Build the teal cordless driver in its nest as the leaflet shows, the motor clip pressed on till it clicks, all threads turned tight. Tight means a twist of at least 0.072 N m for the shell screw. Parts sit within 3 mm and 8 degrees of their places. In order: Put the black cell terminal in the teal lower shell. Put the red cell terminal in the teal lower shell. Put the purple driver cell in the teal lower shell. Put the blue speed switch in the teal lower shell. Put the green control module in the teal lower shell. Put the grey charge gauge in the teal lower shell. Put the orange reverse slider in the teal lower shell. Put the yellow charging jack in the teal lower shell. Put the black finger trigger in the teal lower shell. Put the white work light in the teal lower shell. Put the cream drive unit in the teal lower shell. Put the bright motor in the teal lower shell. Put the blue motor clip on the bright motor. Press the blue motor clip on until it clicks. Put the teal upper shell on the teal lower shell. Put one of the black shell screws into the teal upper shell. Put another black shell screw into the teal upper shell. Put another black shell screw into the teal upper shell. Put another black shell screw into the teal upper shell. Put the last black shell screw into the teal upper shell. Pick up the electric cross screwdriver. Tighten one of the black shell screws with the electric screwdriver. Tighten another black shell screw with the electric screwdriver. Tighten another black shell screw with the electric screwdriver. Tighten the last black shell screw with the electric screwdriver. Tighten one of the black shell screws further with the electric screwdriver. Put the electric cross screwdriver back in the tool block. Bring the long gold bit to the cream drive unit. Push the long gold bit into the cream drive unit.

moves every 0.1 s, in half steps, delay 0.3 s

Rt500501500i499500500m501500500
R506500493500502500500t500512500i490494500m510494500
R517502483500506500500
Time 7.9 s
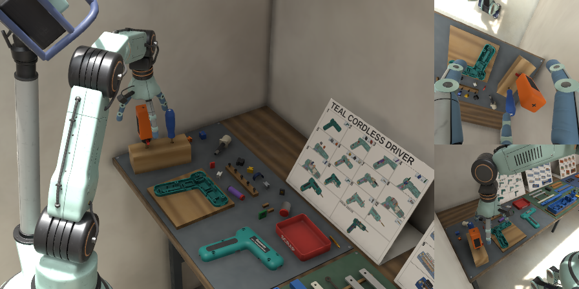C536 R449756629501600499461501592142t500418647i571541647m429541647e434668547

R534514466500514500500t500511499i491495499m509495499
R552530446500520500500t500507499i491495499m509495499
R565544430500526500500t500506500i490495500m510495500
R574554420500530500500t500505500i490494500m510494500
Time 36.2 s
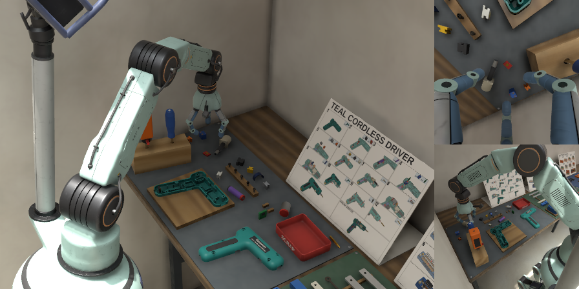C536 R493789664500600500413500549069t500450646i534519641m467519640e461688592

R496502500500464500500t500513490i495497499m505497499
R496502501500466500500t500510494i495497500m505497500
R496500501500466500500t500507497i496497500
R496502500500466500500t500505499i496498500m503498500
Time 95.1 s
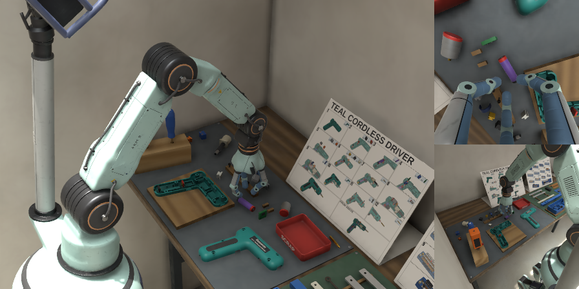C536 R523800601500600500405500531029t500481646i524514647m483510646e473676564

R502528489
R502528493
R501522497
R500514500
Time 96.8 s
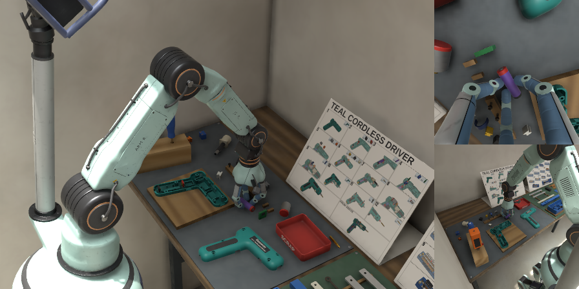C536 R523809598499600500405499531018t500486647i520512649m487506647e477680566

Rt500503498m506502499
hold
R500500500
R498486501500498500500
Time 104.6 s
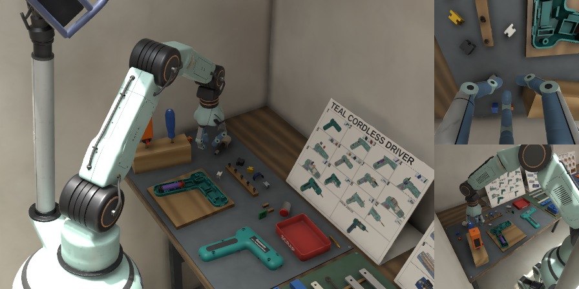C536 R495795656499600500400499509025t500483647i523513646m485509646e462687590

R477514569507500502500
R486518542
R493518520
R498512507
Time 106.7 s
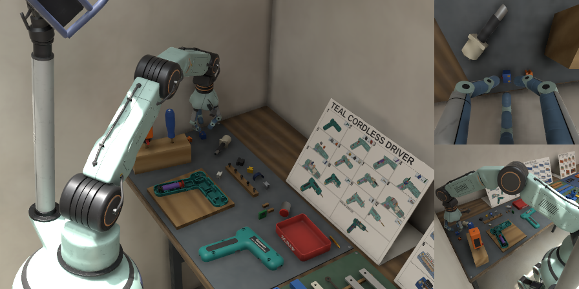C536 R489800684497600506401496517030t500477647i520512646m480512646e461705605

R499526503
R500520500
R500512500
hold
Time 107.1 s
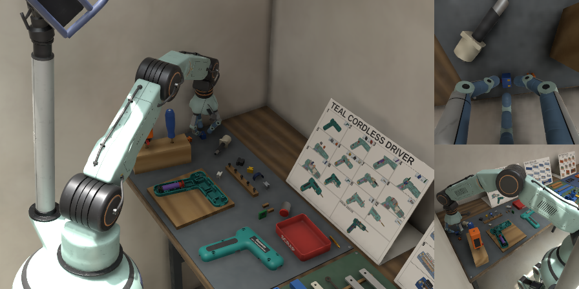C536 R489805685496600506401496515030t500477647i520512646m480512646e461708607

hold
hold
Rt500508500i493496500m505497500
hold
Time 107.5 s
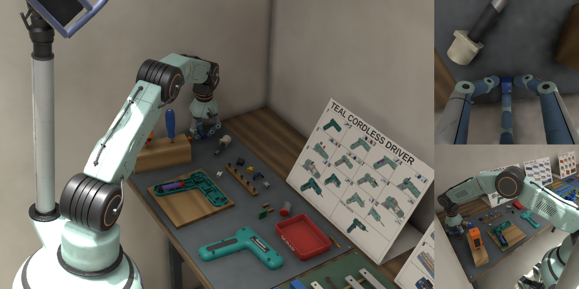C536 R489808685496600506401496515030t500477647i520512646m480512646e462710608

hold
Rt500504499i496498500m503498500
Rt500505498i494496498m505497499
Rt500507497i492494497m507496498
Rt500508496i490493496m509495497
Rt500510496i489492495m510495497
Rt500511495i488491494m511494496
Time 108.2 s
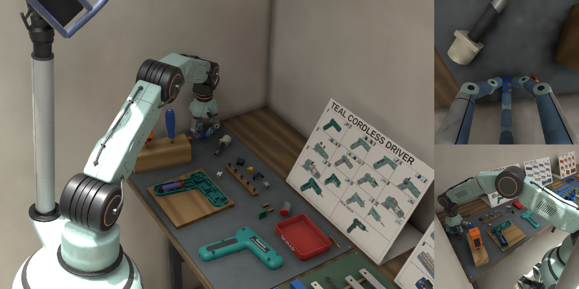C536 R489808685497600506401496515020t500483647i515509648m483510647e462710607

hold
R500502500
hold
hold
hold
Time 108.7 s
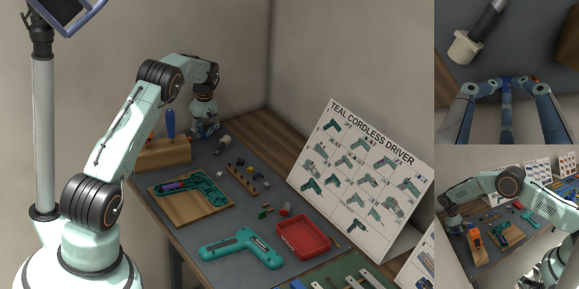C536 R489808685496600506401496515019t500484647i515509648m484509648e462710607

R499488498
R502472493500504500500
R506454472500520500500
R510446447498538501500
R512456425498556501500
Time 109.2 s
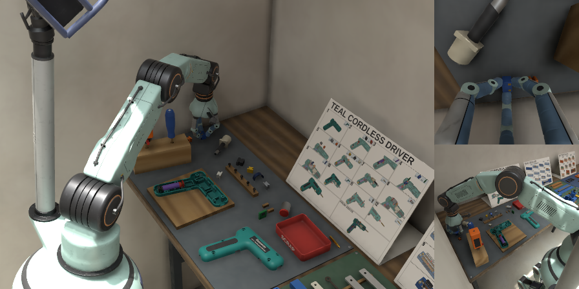C536 R489807685496600506401496515019t500484647i515509648m484509648e462709607

R515478411497568499500
R517492404496572500500
R514498403498574501500
R512502401498574501500
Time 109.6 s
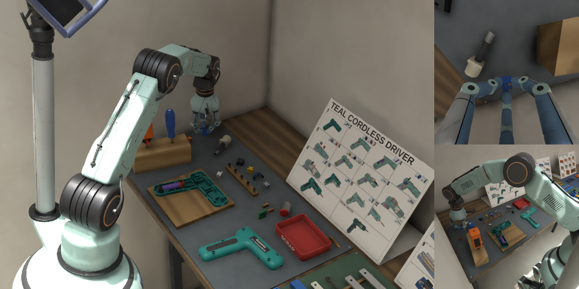C536 R491797675498600506409496541019t500484647i515509648m484509648e461696599

R509500400500574500500
R496500401500576500500
R480500398500574500500
R458502401500568500500
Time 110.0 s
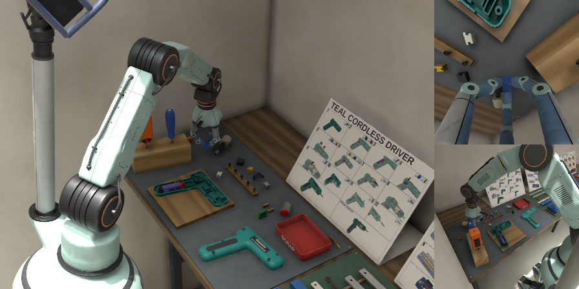C536 R494797653502600506444496583019t500484647i515509648m484509648e461683586

R440504410501560502500
R441510428501548502500
R451518446501536502500
R471524468499520503500
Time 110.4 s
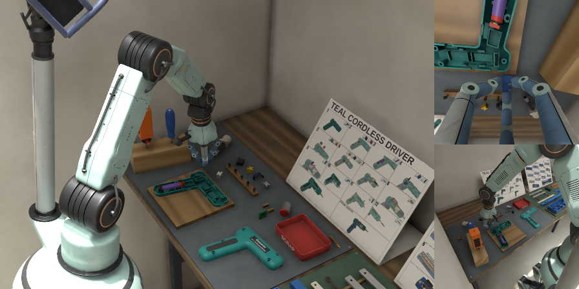C536 R489797631505600505496495600019t500484647i515509648m484509648e457672573

R489522487498508501500
R497514497
R500506500
hold
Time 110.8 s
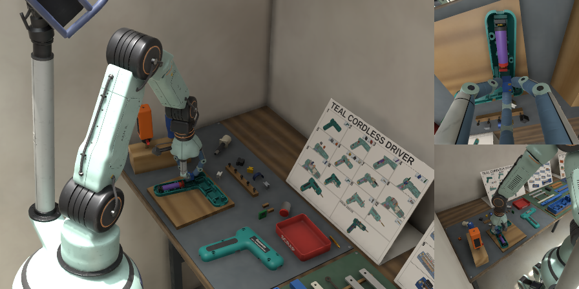C536 R479800619506600505523494597019t500484647i515509648m484509648e453668568

hold
hold
R500502500
R501504497
R501504497
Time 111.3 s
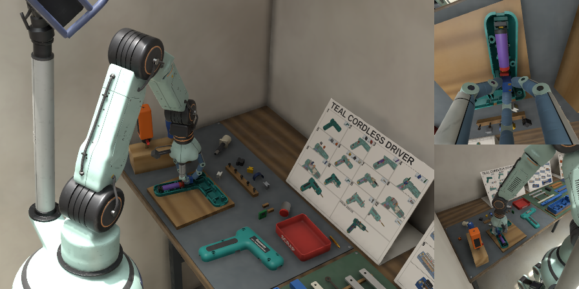C536 R479802619506600504524494597019t500484647i515509648m484509648e454669569

R501504497
R501504497
hold
R500502500
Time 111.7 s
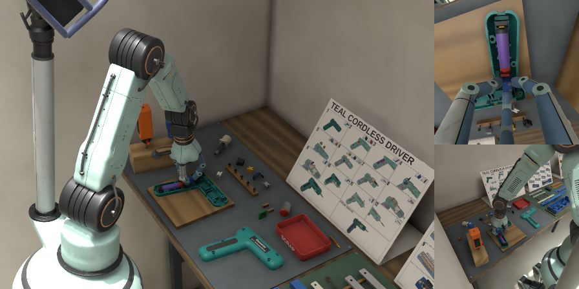C536 R479803618506600504524495597019t500484647i515509648m484509648e454669569

R500504500
hold
R500502500
R500502500
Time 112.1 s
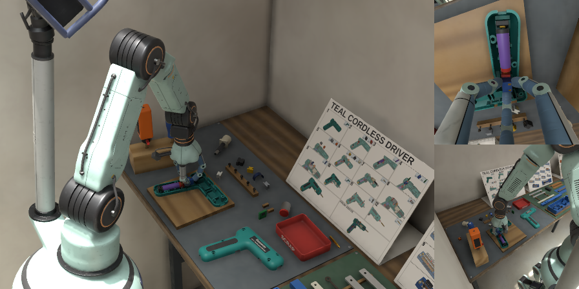C536 R479803618506600504524495597019t500484647i515509648m484509648e454669570

R500502500
R500502500
R500504500
hold
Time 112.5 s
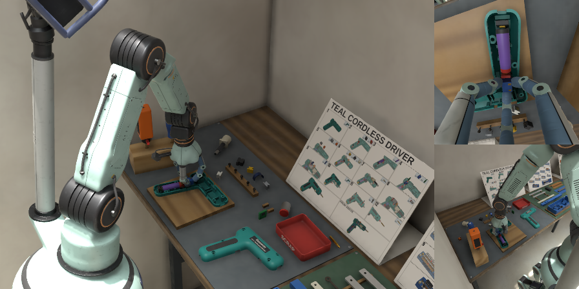C536 R479804618506600504524495597019t500484647i515509648m484509648e454669570

R500502500
R500502500
hold
hold
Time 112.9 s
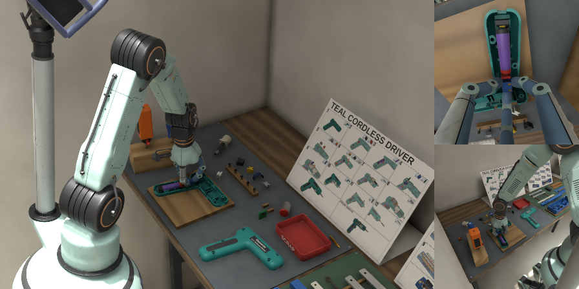C536 R479804618506600504524495597019t500484647i515509648m484509648e455670570

Rt500487499i506503500m497502500
Rt500490498i509505500m496503500
Rt500491496m494504500
Rt500496500i507505501m497502501
Rt500499502i505504502m501499500
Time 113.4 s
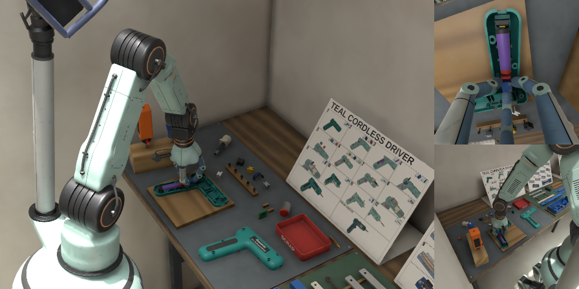C536 R479805618506600504524494597020t500482647i515508648m484509648e455670571

Rt500502503i503503503
Rt500505503i499501503
Rt500508502i495498502
Rt500509501i493496501
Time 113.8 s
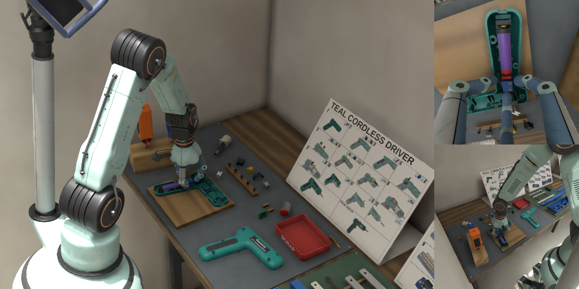C536 R479804618506600504524495597033t500473645i521512647m480512648e455670570

Rt500503500i492495499
Rt500497499i494495498
Rt500492498i498497497
Rt500491497i505500498
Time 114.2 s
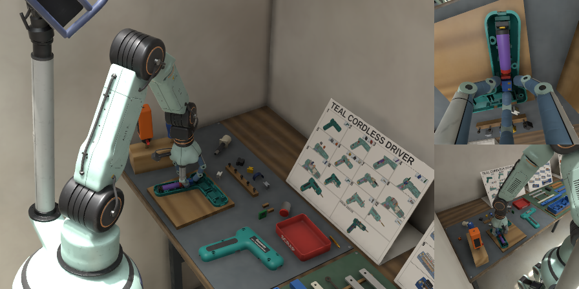C536 R479804618506600505524494597025t500481648i518511649m482511648e454669570

Rt500496499i506502499m498501499
Rt500500501i508504500
Rt500504502i502502501
Rt500506502i500502502
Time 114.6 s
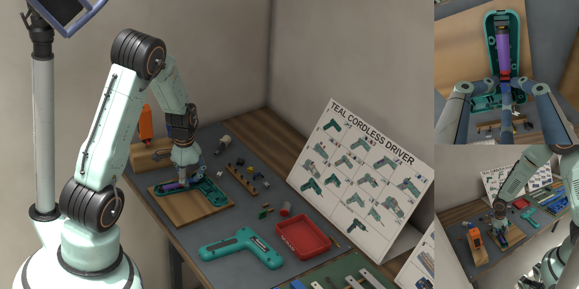C536 R479805618506600504524494597025t500475646i515508647m482511648e455670571

Rt500506502i494500502
Rt500501500i492500501
Rt500498499i492500501
Rt500495498i496501501
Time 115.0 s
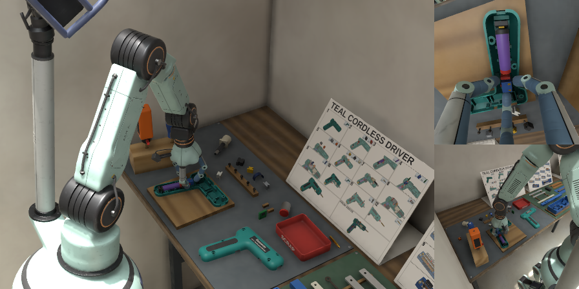C536 R479805618506600504524495597028t500478647i519510647m480512647e455670570

Ri502501501
Rt500498499i508501500
Rt500501500i510499499
Ri511498499
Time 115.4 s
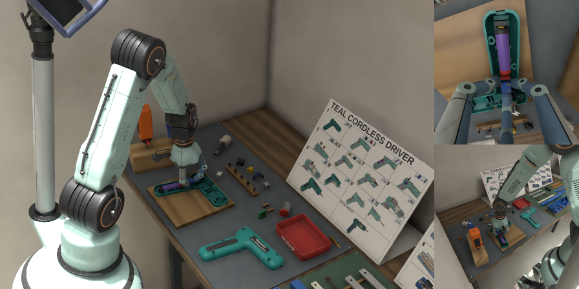C536 R479805618506600504524494597024t500478647i512510649m480512647e455670571

Ri511499499
Ri509501500
Ri504504502
R500494500i498507503
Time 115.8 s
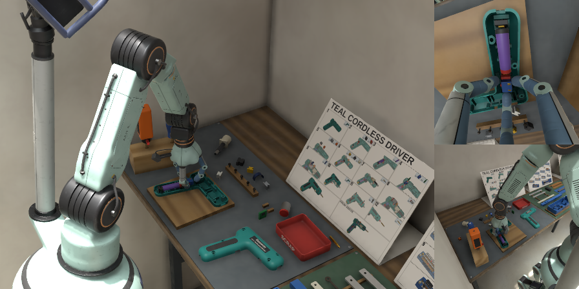C536 R479805618506600504524494597028t500477646i519508648m480512647e455670571

R499486498i488507501
R503480497501506502500i485508500
R510476492501514502500i495500499
R525476482501530502500i503496499
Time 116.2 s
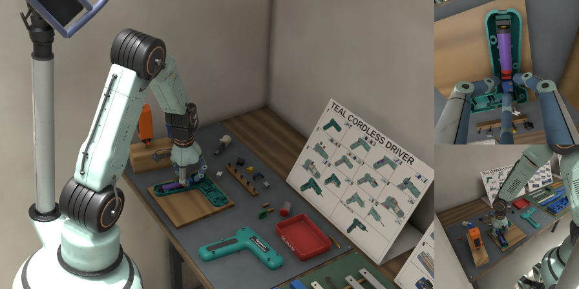C536 R479804618506600504524495597031t500478646i523510648m480512647e454669570

R540480470501550504500i507495499
R552488463502564506500i506498499
R562494459501574504500
R565496458501578504500i502500499
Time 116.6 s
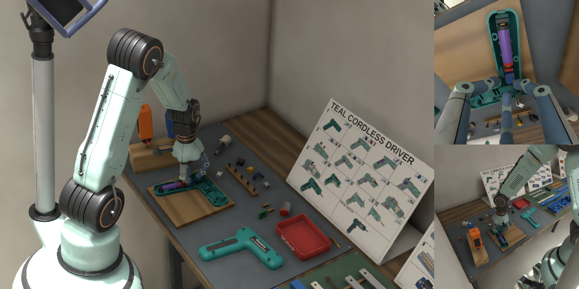C536 R481799616505600504536494593027t500478646i514514648m480512647e454667566

R563498457501578504500
R563498457501576504500
R563498457500576504500
R565498456499578503500
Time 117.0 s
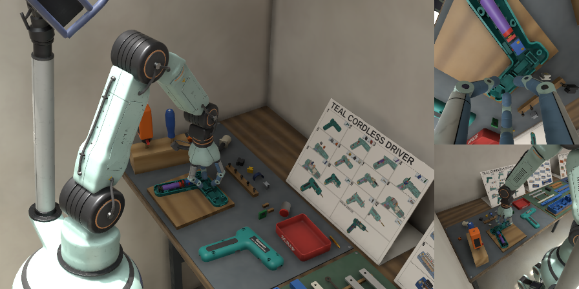C536 R494797607504600503579495561029t500478646i519512647m480512647e457667562

R565498456499578503500
R565498456501578502500
R563498459501576502500
R563498457499578503500
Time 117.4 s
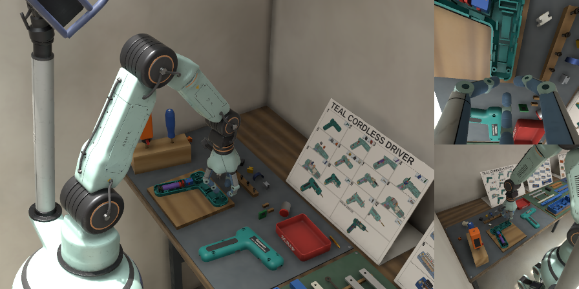C536 R508797597502600502600498507029t500478646i519511646m480512647e462668559

R561498458499574503500
R555500464498566501500
R544504470498554501500
R533506479500540500500
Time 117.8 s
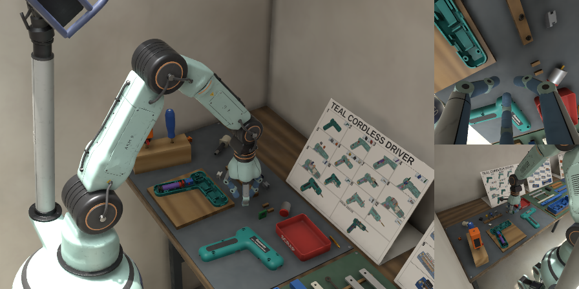C536 R522796587501600501587500450029t500478646i520511646m480512647e469670557

R520510486500524500500
R508508493498512501500
hold
R500500500499500498500
